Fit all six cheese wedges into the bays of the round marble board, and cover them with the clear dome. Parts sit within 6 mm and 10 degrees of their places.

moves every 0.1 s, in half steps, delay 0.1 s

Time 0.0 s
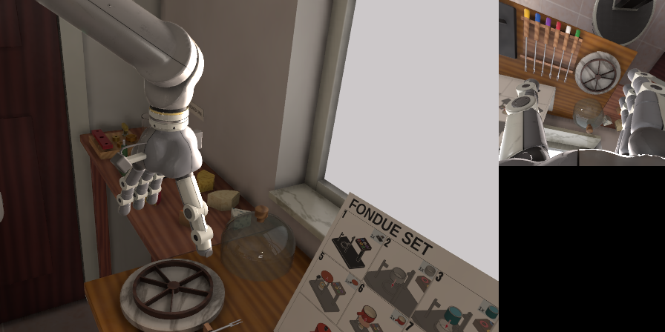C525 R478603409500600500426500567152t500408676i530590678m500590678r470590678e389490406

hold
Ri500503499r500503499
Ri500513494r500513494
Ri500520490r500520490
Ri500528483r500528483
Ri500522485r500522485
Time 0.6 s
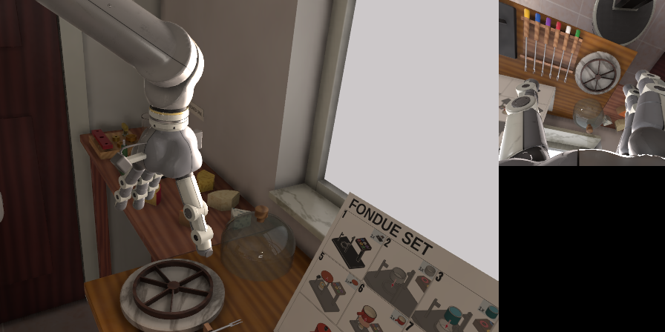C525 R478603409500600500426500567152t500408676i530606671m500590678r470606671e389490406

Ri500512491r500512491
Ri500506495r500506495
Ri500503497r500503497
Rt500501500m500499500
R501500504t500509500m500491500
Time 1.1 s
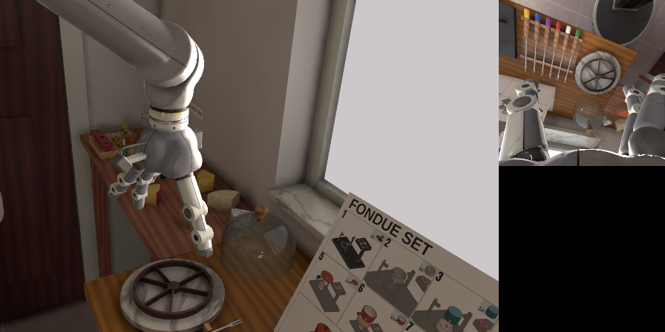C525 R478603409500600500426500567152t500407676i530623659m500590678r470623659e389490406

R500500513500502500500t500512500m500488500
R499500535500506500500t500511499m500489499
R498500567500512500500t500509499m500490499
R498500594500516500500t500508500m500489500
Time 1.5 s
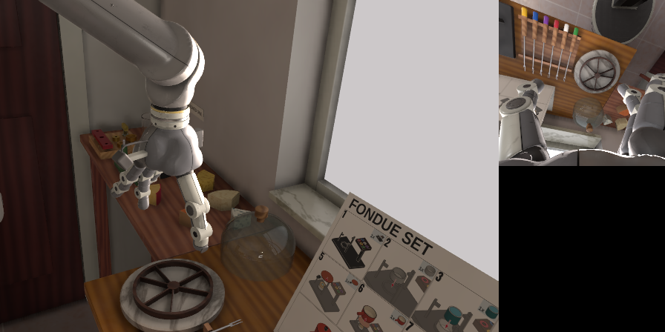C525 R478603413500600500427500568136t500418676i530621660m500578678r470621660e390490407

R498500611500518500500t500507500m500488500
R498500618500518500500t500507500m500488500
R498500620500518500500t500507500m500488500
R498498620500518500500t500507500m500488500
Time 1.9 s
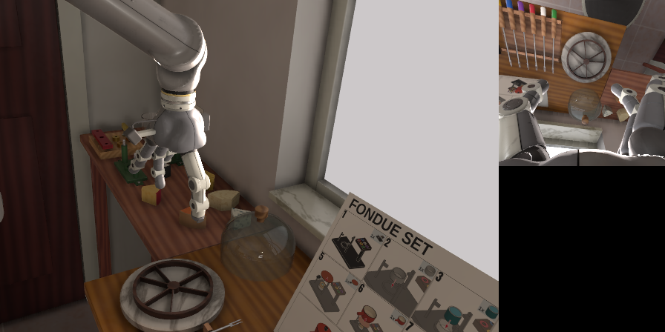C525 R478603437500600500437500578114t500427676i530621660m500564678r470621660e393490413

R498498620502520501500t500508500m500489500
R498500618503520499500t500509500m500495500
R498502618501518498500t500509500m500496500e540516524
R498510620502518501500t500510499
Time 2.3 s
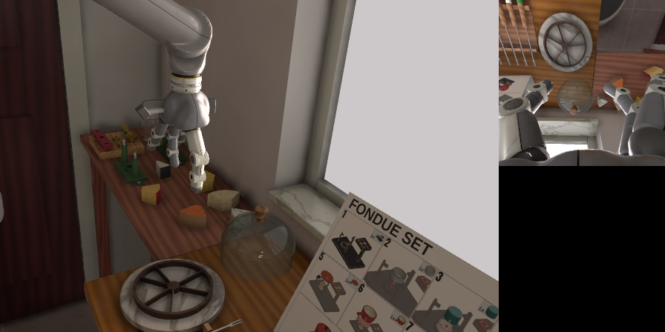C525 R477603463500600499450501586093t500435676i530621660m500552678r470621660e400491420

R498520620502520501500t500510499
R498534618503520499500t500499500m500497500
R498546618501518498500t500501500i500501499m500492499r500501499
R499550609501518498500t500504500i500504497m500499500r500504497
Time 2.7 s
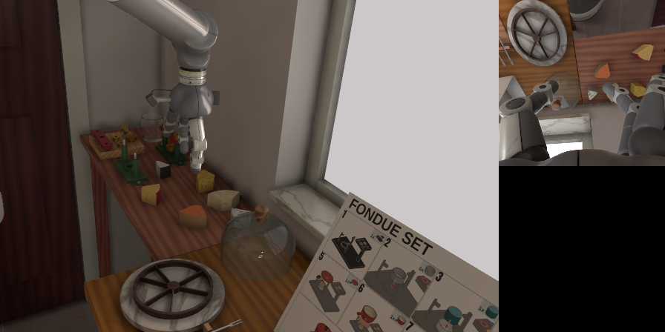C525 R477607490500600499464500593082t500444676i530621660m500550678r470621660e412498428

R499546597503516499500t500504500i500503497m500497500r500503497
R498534569503510499500t500508500i500500499m500495500r500500499
R500520536503506499500t500503500i500502498m500503500r500502498
R502508513
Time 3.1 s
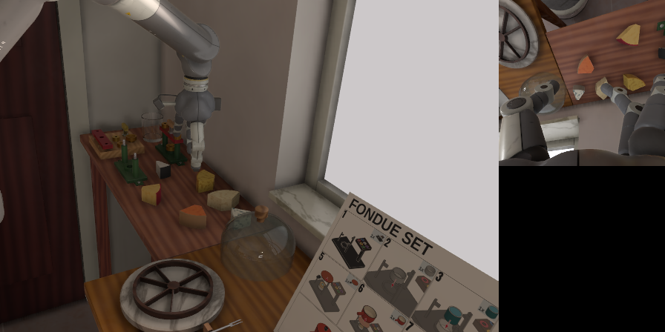C525 R476617512499600499475501597074t500447676i530622659m500545678r470622659e422506441

hold
hold
hold
hold
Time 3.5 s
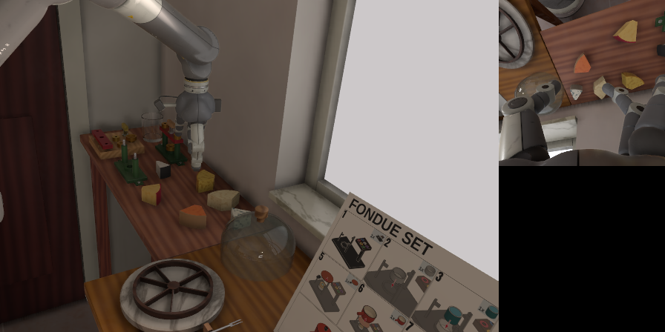C525 R476618513500600500476500597076t500449676i530625657m500549678r470625657e423507442

hold
R500500500
R498500506500498500500
R492500516500496500500
R481504538500492500500
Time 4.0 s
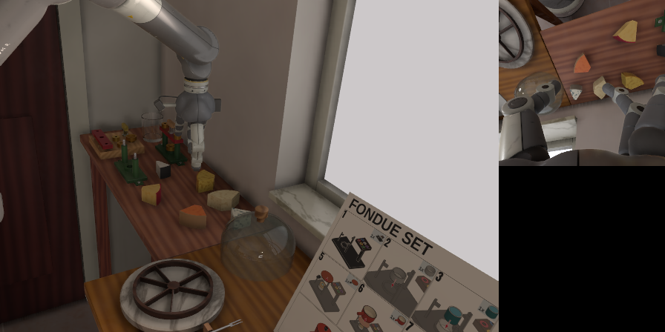C525 R476618514500600500475500597077t500449676i530625657m500549678r470625657e423507442

R469508561502488501500
R460522581502486501500
R455536590502482501500e521534549
R453546594504480501500
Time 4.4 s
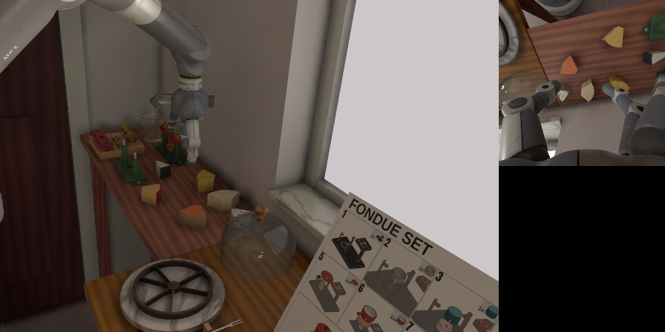C525 R470621526500600501467499595077t500449676i530625657m500549678r470625657e425510449

R453550594504482501500
R451552595504482501500
R450554597504480499500
R453554594504480499500
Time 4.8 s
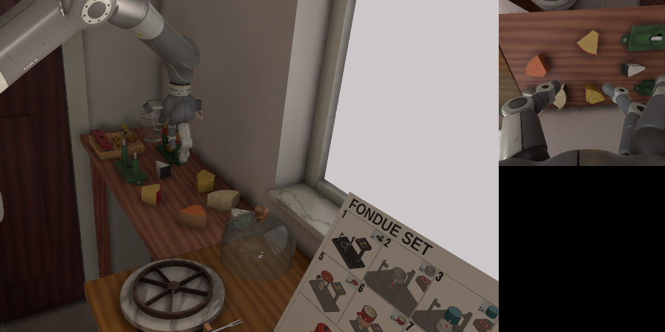C525 R459632548498600502454497589077t500449676i530625657m500549678r470625657e429520463

R453552594504482501500
R456552593504482501500
R456552593504482499500e494568568
R459548583504484499500
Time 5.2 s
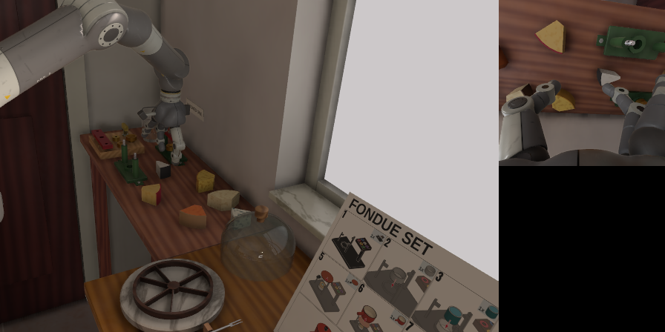C525 R448644569496600503441495581077t500449676i530625657m500549678r470625657e428533480

R466542569504486501500
R478528545504490501500
R490514522
R497504508
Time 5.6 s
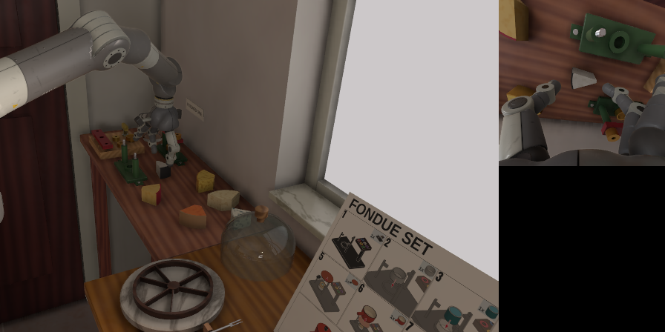C525 R441653584495600504433493574077t500449676i530625657m500549678r470625657e426546492

hold
hold
hold
hold
